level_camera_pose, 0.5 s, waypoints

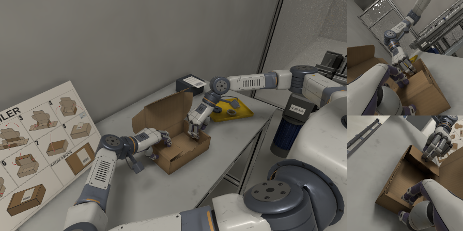R 145 635 774, 4 100 3, -78 5 -63, 4, tips 15 38 123, 24 56 124, 6 57 124, -10 43 56, -22 42 51. L -3 604 641, 41 83 38, -61 56 -57, 44, tips 15 -17 124, 23 -76 125, 6 -76 125, -10 -40 66, -21 -39 60. Base. Camera 675, 4 57 82, 100 -7 0
R536659444504600503422505437004t500500500i500500500m500500500r500500500l500500500 L499651410541583538439556443044t500500500i500500500m500500500r500500500l500500500 B500500500

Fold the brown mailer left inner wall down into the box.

R537661444505600503422505437000t503524490i498490496m499488495r500500501 L500654412519597518430526434044t499499500m500500501r501500500
